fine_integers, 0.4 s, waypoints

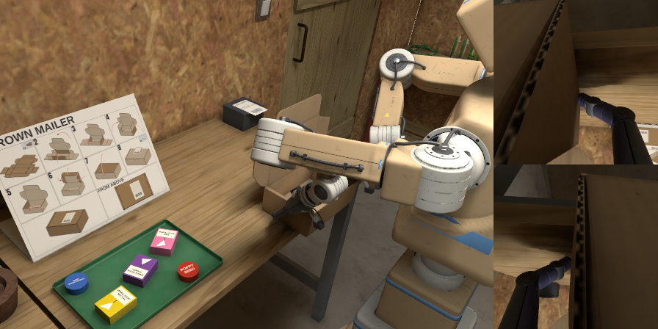R 405 -125 822, 68 1 -74, -1 100 0, 4, tips 0 -12 145, 0 8 145. L 415 111 828, 62 -14 -77, 10 99 -10, 3, tips 0 9 142, 0 -11 144. Base. Camera -100 960 1603, 51 -67 -54, -76 -64 8
40499,-12452,82205,-120,23991,36,368,0,-1193,14460,0,835,14456,41461,11131,82795,754,24616,-1722,336,0,859,14227,0,-1137,14427,0,0,0

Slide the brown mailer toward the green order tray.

40693,-12562,82218,-152,23727,58,0,0,-909,14370,0,448,14368,41707,10812,81826,261,23718,-212,0,0,704,14230,0,-578,14160,-1,5,1
